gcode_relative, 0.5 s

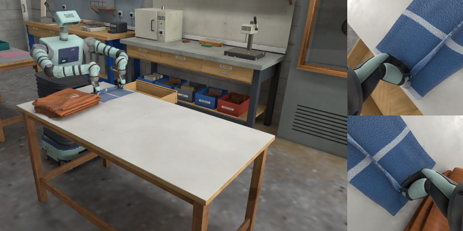R 564 -98 822, -60 0 -80, 80 0 -60, 0, tips 15 38 102, 18 49 105, 4 45 103. L 568 132 822, -60 0 -80, -80 0 60, 0, tips 15 -35 103, 18 -47 105, 6 -47 105. Base. Camera 2297 -1364 1575, -56 72 -40, 78 63 3

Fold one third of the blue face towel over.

T1 G91 G1 X1.5 Y0.5 Z2.0 A0.2 B-3.0 C-0.2 S18.7
T1 M100 (thumb) -5.3 -39.2 17.1
T1 M100 (index) 1.3 26.5 10.5
T1 M100 (middle) -0.7 16.8 5.9
T2 G91 G1 X2.3 Y-0.1 Z2.5 A0.1 B-2.8 C0.0 S18.5
T2 M100 (thumb) -5.1 38.3 16.7
T2 M100 (index) 1.5 -27.5 10.7
T2 M100 (middle) -1.0 -17.5 5.5
